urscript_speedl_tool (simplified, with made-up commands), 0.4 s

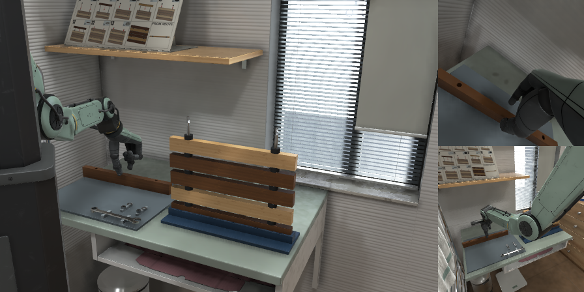R -316 532 1361, 0 100 0, 45 0 89, 20, tips 19 29 149, 20 83 150, 8 52 90, -13 48 80. Base. Camera 1342, 0 31 95, 100 -1 0

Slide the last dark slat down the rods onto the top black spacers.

speedl(in_tool([-0.002, 0.003, 0.055, -0.02, -0.01, 0.00]), a=5)
rq_move(231)
set_thumb([0.000, 0.019, -0.002])
set_index([0.001, -0.009, 0.000])
set_middle([0.000, 0.000, 0.000])
set_ring([0.000, 0.000, 0.000])
set_base([0.000, 0.000, 0.000])
